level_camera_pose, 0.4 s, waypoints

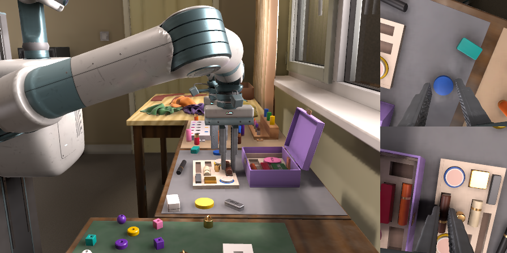R 100 327 900, 0 100 0, -100 0 1, 15. L 88 336 1092, 0 100 0, -41 0 91, 45. Base. Camera 1091, 0 23 97, 100 2 0
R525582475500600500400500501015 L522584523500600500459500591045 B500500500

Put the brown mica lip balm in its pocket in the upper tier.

R525584475500600500400500501000 L522586523
